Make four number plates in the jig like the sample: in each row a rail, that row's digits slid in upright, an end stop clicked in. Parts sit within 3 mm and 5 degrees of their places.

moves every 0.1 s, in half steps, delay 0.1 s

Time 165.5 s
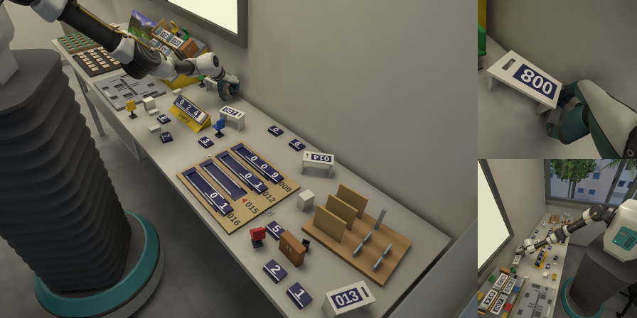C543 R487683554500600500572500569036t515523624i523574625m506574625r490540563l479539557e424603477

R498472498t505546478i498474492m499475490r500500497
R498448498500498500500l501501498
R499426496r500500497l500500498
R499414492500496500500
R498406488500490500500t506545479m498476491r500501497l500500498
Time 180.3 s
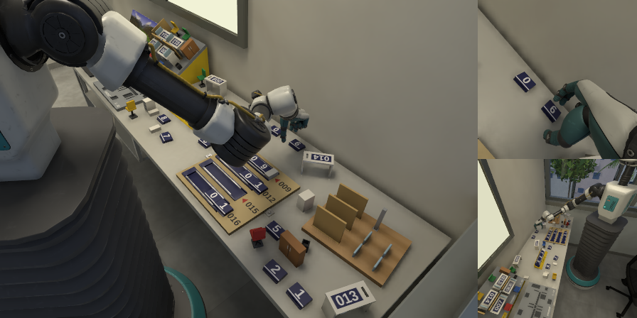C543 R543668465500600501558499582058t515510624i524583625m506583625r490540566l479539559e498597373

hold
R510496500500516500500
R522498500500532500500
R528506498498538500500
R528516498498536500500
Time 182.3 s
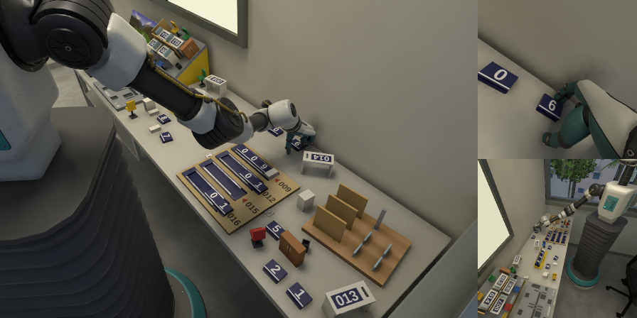C543 R552684466500600500582500558067t515506624i524587625m506588625r490540566l479539559e486604394

Rt500507500i500494500m500494501
R496498499500500500500t500513500i500488500m500488500
R495498497t500512500i500488500m500488500
Rt500511500i500488500m500488500
Rt500510500i500488500m500488500
Rt500509500i500494500m500490500
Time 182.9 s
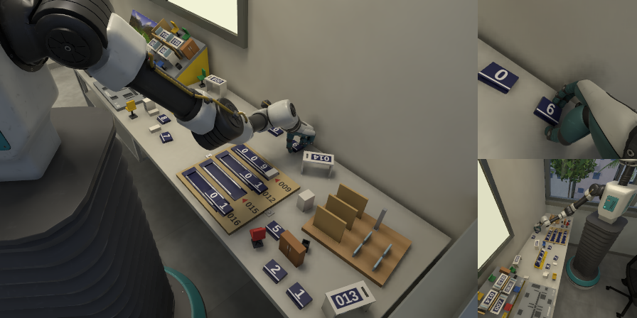C543 R552684466500600500582500558042t515518624i524575626m506575625r490540566l479539559e486604393

Rt500505500i500499500m500495500
Rt500504499i499497499m500498499
R498496498t500507499i499495499r500501499l500500499
R496474499500498500500t500509498i500493499m500495498r500501498l500500498
R489448498500496500500i500494499r500500497
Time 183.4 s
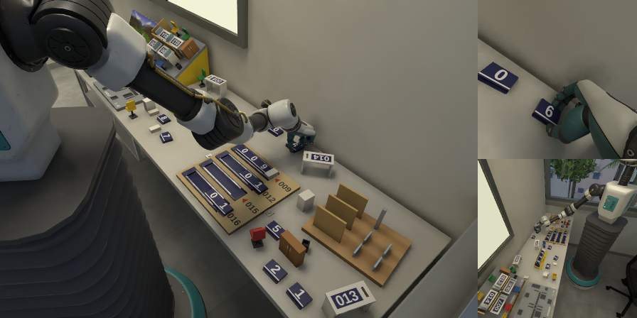C543 R552684466500600500582500558032t515522625i523568625m506568625r490540565l479539559e486604393

R474428501502488500500t501510498i500494499m500494499r499500497l501501498
R454424503502482500500
R433432503500472500500t502512497i499493498m499493498r500501498l500501498
R418448506500466500500t502514497i499492498m499492497r500501498
R412468508500464500500t502515497r500501498l500500498
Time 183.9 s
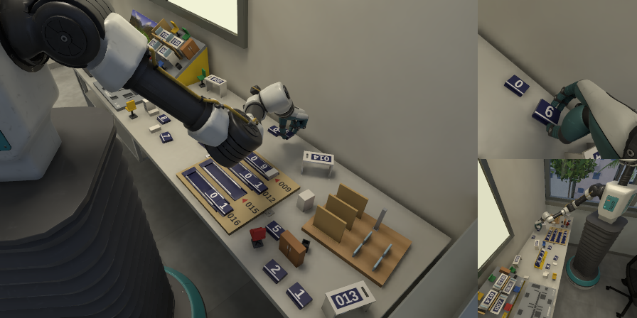C543 R541667467501600501571499571030t515522624i524567625m506568626r490541561l479540555e494601376

R412480510500462500500t502516496i499492498m500492497
R414488509500462500500t502518496i498491498m500491497r500500498
R414494509502462500500
R414498507502462500500t503520495i498490497m499490496r500501498l500501499
R414502507502464502500
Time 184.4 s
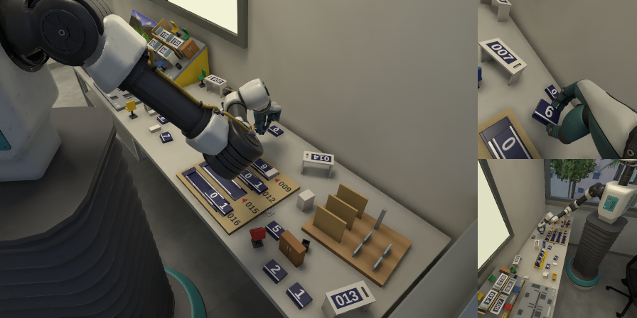C543 R518664469502600502543498590030t515522624i523567626m506568626r490541559l478540554e495601368

R414502509502464502500t503522495i499489497m500489496l500501498
R416506509500464500500t503523494i499488497m500488496r500500499
R428514506500468500500
R444520505500476500500
R468514502500488500500t503524493r500501499
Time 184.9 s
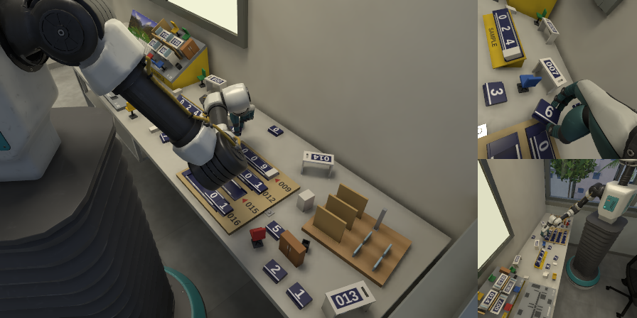C543 R497667471501600503513497599029t515523624i524567626m506567626r490542557l478541552e487607366

R488504502
hold
hold
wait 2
Ri498487496m499487494l500500499
R498498500
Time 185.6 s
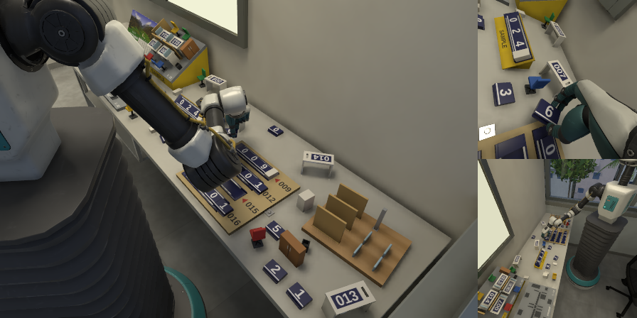C543 R495668472501600503509497600029t515523624i524567626m506568626r490543556l478541552e484609367

hold
hold
hold
B500501498
B500504492
R498496500 B501508482
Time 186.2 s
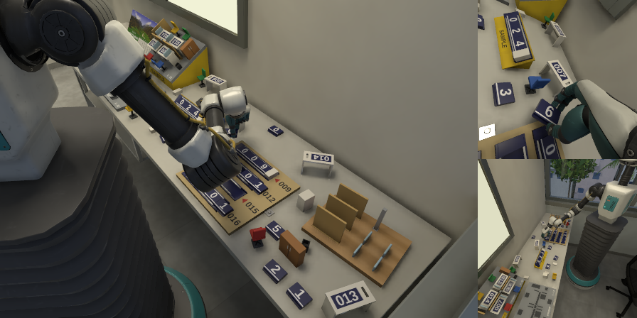C543 R495668471501600503510497599029t515523624i523567626m505567626r490543556l478541551e484609367

B502513470
B503518459
B503522449
B504525442
B504529434
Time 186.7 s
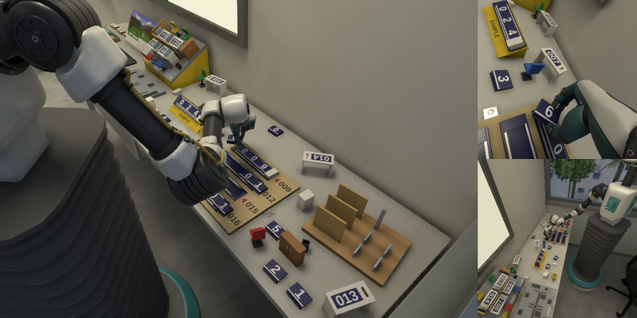C543 R499668459501600503522497598029t515523624i523567626m505567626r490543556l478541551e475609357

Rt502523494i499487496m500487495 B505531429
B506533424
B506534422
B506534421
B506534422
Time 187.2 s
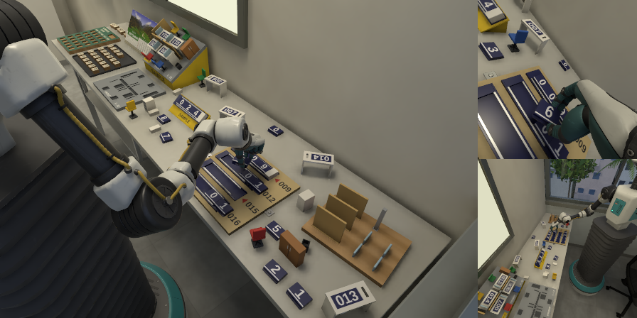C543 R504668430502600503547497588029t515523624i523566626m506567626r490543556l478541551e453609338

B505533424
B505531428
B505529433
B504526440
B503522449
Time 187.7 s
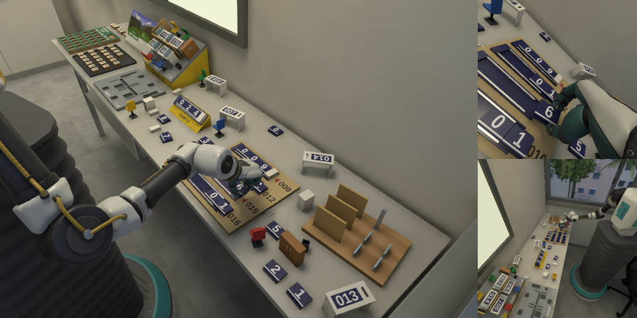C543 R500668400502600502570497572029t515523624i524566625m506567626r490543556l478541551e427609325

B503518458
B502513469
B501509479
B500504490
hold
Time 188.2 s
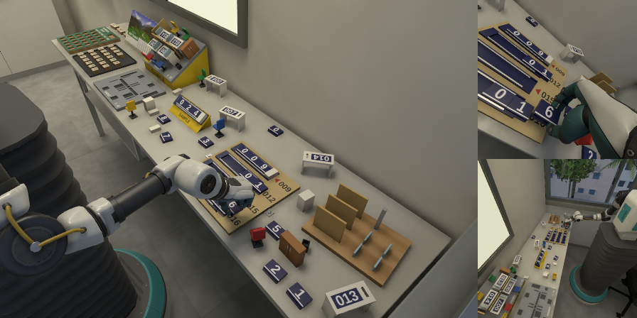C543 R495668385503600502579497561029t515523624i524566625m506567626r490543556l478541551e412609322

hold
hold
hold
R500512500
R505530496
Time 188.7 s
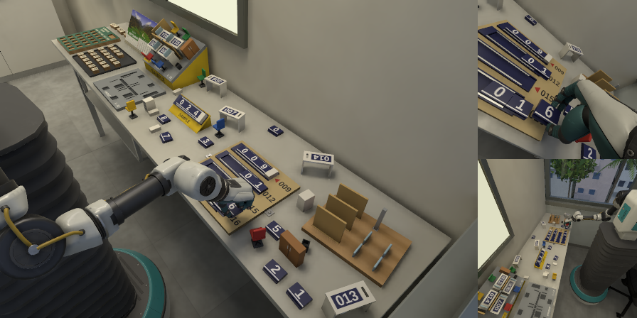C543 R496668384503600502580497560029t515523624i524566625m506567626r490543556l478541551e411609322

R505538496
R502536501
R499522502
R499506502
hold
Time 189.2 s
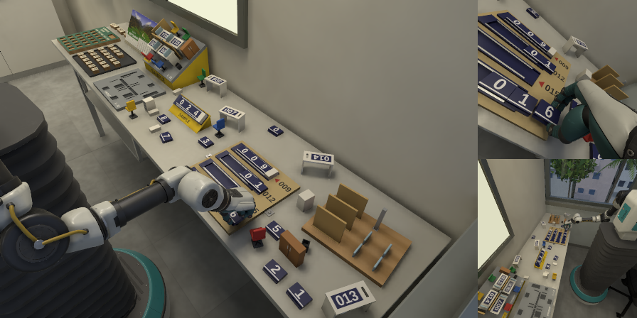C543 R496677384502600502580497560029t515523624i524566625m506567626r490543556l478541551e410612326

hold
R502506501501498498500
R504514500502496497500
R503516502
R497510505
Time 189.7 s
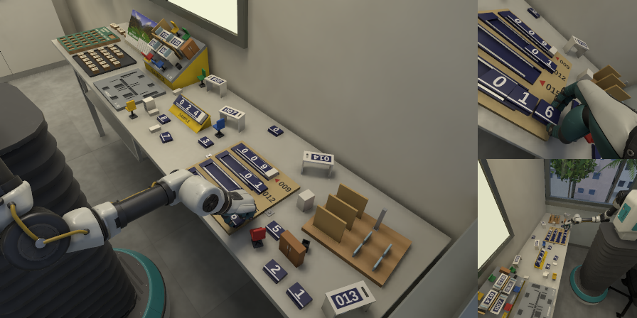C543 R497679384504600503579495562029t515523624i524566625m506567626r490543556l478541551e410612327

R488504516
R480498525
R475498529
R477498530
R477498530
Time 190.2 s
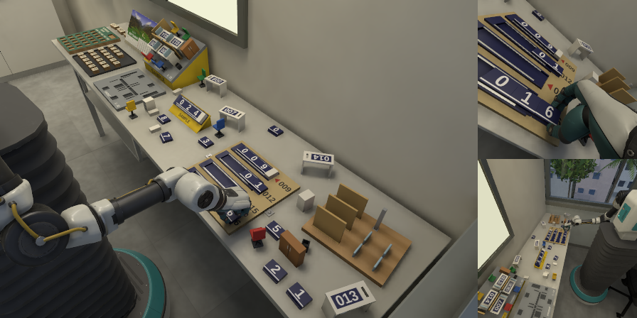C543 R493681389504600503579495562029t514523624i524566625m506567626r490543556l478541551e407615330

R477498530
R481498524
R487498518
hold
R497498505t504523494m500487494
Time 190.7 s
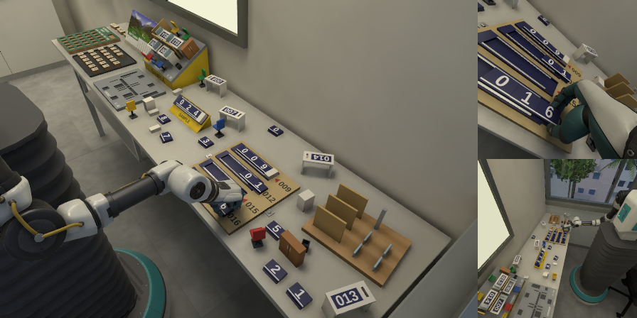C543 R489681395504600502579495562029t514523624i524566625m506567626r490543556l478541551e403617335

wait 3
Rt503518496i499491498m500490496
Rt501506499i499497499m500496499
Rt500499500i500501500m500501500
Rt500497500i500503500m500503500
Rt500495500i500505500m500506500
Rt500492500i500510500m500509500r500498503l501499503
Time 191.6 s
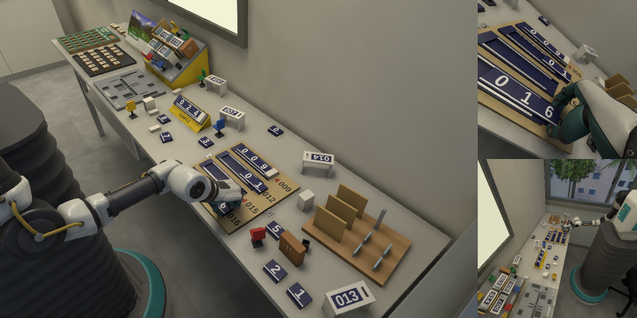C543 R489681395504600503579495562033t514521624i524568626m507569626r490543556l478541551e403617335

Ri500508500r500499503
Rt501494500i500504500r500498507l501498506
Rt501497500r500500504l500499503
Rr500500504
R500494500r500500502l500500502
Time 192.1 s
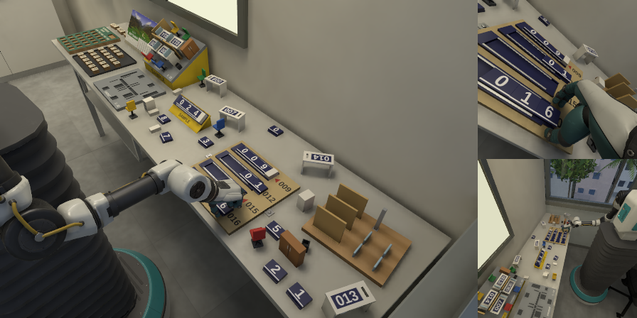C543 R489681395504600503579495562049t515513624i524577626m507577626r490541562l478539556e403617335

R502472497t501500500r500500502
R505446491t500503500m500499500
R517426473t500504500r500499501l501500502
R529420452499498502500
R544428435r500499501
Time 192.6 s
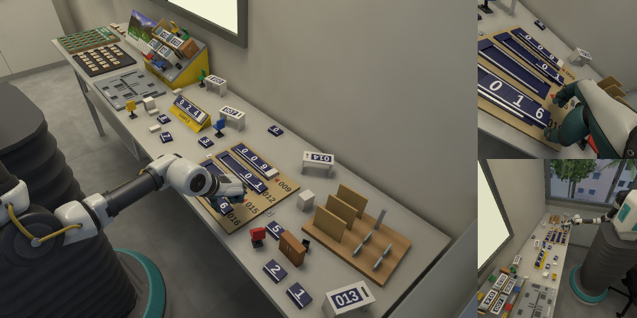C543 R491671392504600503579495562047t515515624i524577626m507577626r490541565l479539558e406614328

R551446423
R556460415499498502500
R560470412498498503500
R561478411
R561484411497500501500
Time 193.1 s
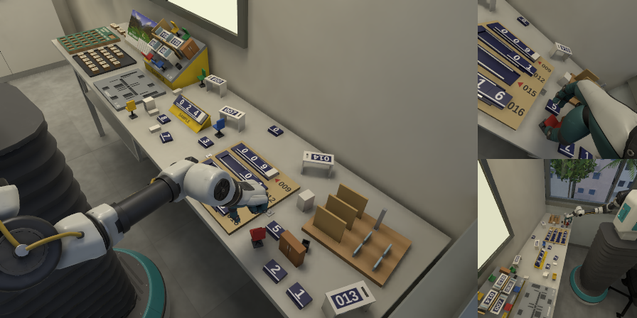C543 R504658371502600502577497563046t516516624i524577626m507577626r490540566l479539560e422593307

R557494413497498501500
R554504418499498502500
R541516436499500502500
R524524463
R509518485
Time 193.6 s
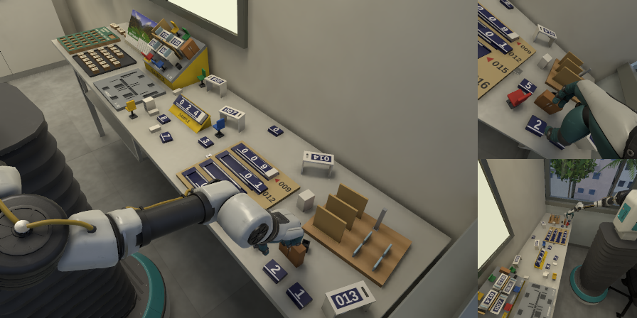C543 R520659348501600501577499564046t515516624i524577626m507577626r490540566l479539560e431581304

R499504497
hold
hold
hold
hold
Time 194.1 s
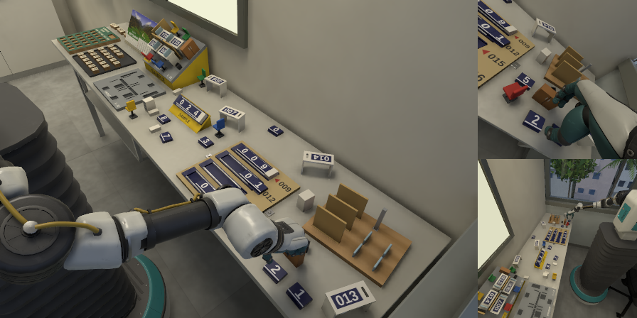C543 R521661346500600500577499564046t515516624i524577626m507577626r490540566l479539560e431584307

Ri500501500m500500499
Rt499494501i498509501m499490495
Rt499483501i495519501m498477480
Rt500476499i495524498m499470462
Rt501479498i494518497m501480458
Rm501492472
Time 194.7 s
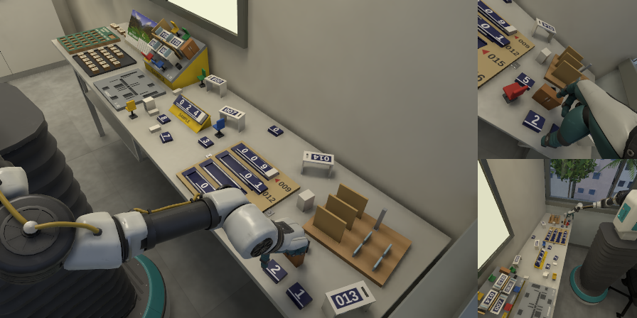C543 R521661346500600500577499564062t515497625i519599626m505547594r490540566l479539560e431584307

Rt500495499m501499489
Rm500499496
Rm500500498
R499498502t499511501i499489501
Rt500511501
R498500503t500514501i500487501
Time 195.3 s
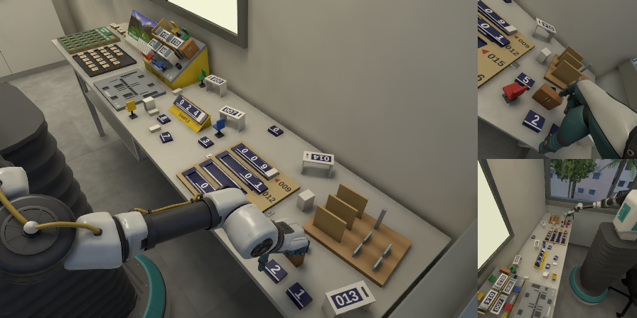C543 R521662346500600500577499564061t515495624i515598625m506544574r490540566l479539560e431584307

Rt500512500i500487500
R497500501t500512500i500487500
R497500501t500512500i500489500
R496500502499500502500t500503500i500497500
R496500502t501510499i501491499m500500498r500500498l500500498
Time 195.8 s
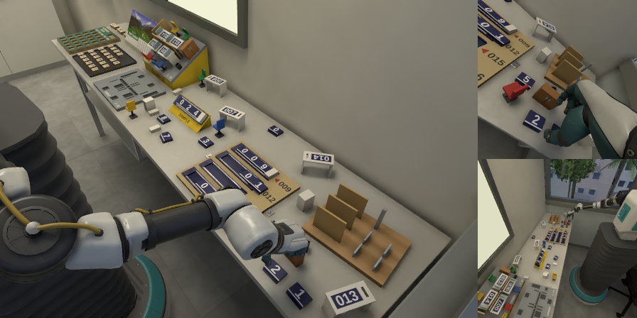C543 R521663346500600500577500564034t515513625i515579625m506544574r490540566l479539560e431585307

R499500502t500502500i500498500m500499500r499500500l499500500
R499500502t500502500m500500501r500500501l500500501
Rl500500501
R497498501
R497500501
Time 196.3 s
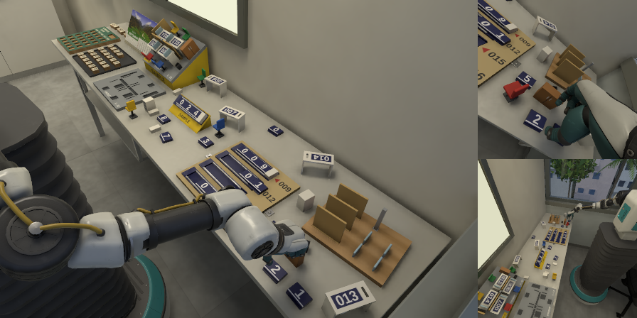C543 R521663346500600500577500564029t515517624i515577625m506544574r490540566l479539560e431586308

hold
R498500503
hold
R499518502
R498548499
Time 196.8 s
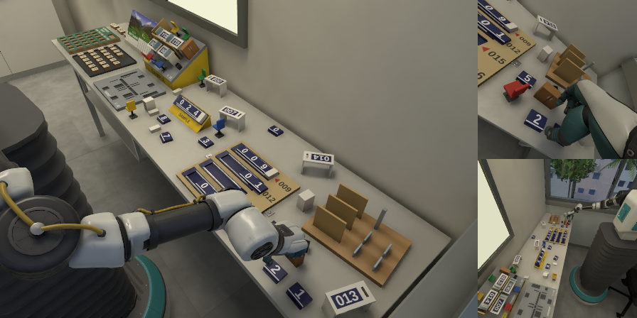C543 R521664346500600500577500564029t515517624i515577625m506544574r490540566l478539560e431586309

R497566501
R498564503
R497550505
R495538504
R497526501
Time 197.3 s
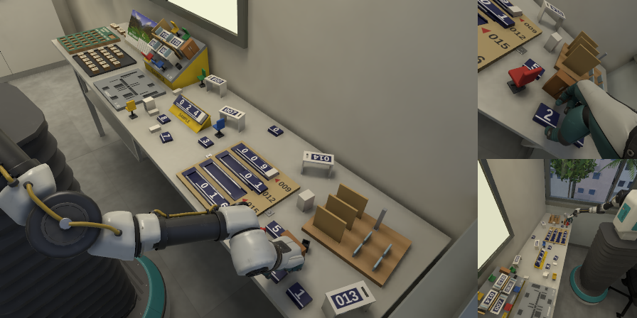C543 R521680346499600500577500564029t515517624i515577625m506544574r490540566l478539560e432596321

R497516501
R497506501
hold
hold
Rt500506500i500494500
Rt500512500i500488500
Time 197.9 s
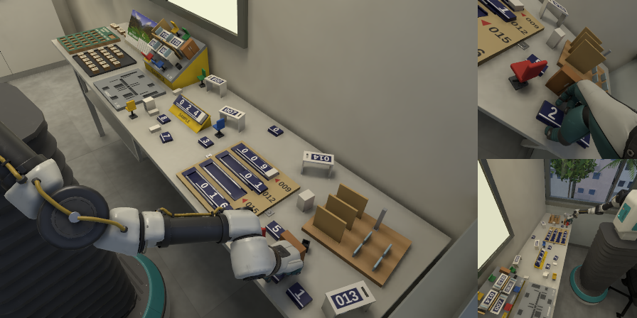C543 R521684346500600500577500564029t515517624i515577625m506544574r490540566l478539560e433598326

Rt500504500i500496500
Rt500511498i501489498m500500498r500500498l500500498
R496496500t500506498i501493498m500500497r500500497
R496474500t500507498i501492498m500500497l501500497
R497446501t501508499i501492499m500500497r500500498l501501498
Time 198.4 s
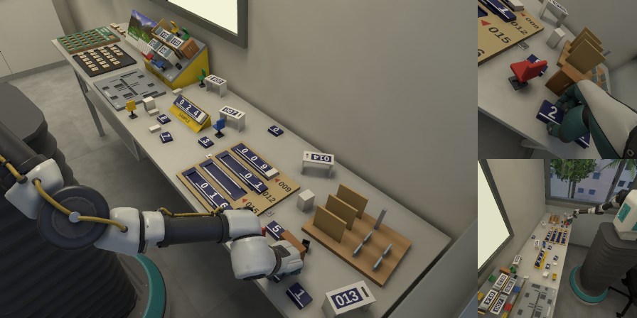C543 R521684346500600500577500564017t515525624i515570625m506544573r490540565l478539558e433598326

R497416501t501509498i501491498m500500497r500501498l500501498
R497400505t501511498i501490498m500500497r500501498l500501498
R496402526t501512497i501488497r499501498
R498418550
R499450579501502498500t501514497i502486497m500500498r500501498l500500499
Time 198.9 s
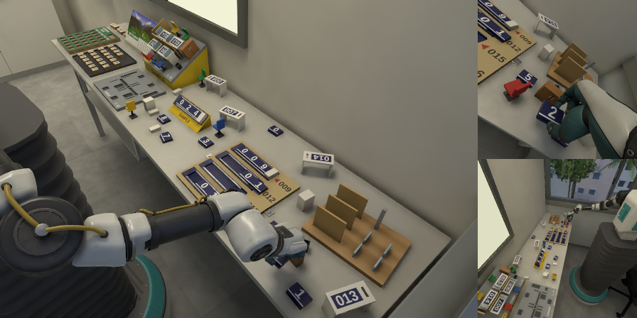C543 R521664348500600500577500564017t515525624i515569625m506544568r490541561l479540555e431588310

R502480602t501515496i502485496r500501498
R502496613501502498500t501516496i502484496m500500498r500501498l500500498
R503498611501502498500t501518495i502483495
R501502610t502519495i503481495m500501499r500500498l500501499
R500506608501502498500
